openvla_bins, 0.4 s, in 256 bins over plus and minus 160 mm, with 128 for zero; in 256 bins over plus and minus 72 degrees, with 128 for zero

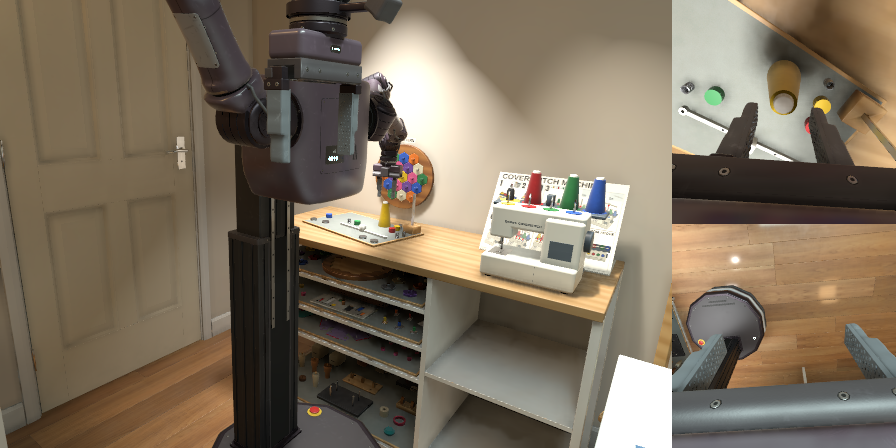R -23 -88 532, -3 97 25, -59 19 -79, 110. L 203 -120 1860, -3 97 26, 92 13 -38, 47. Base. Camera 1251, 3 -97 -25

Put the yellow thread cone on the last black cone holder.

128 128 128 128 128 128 255 128 140 131 128 128 128 109 128 128 128
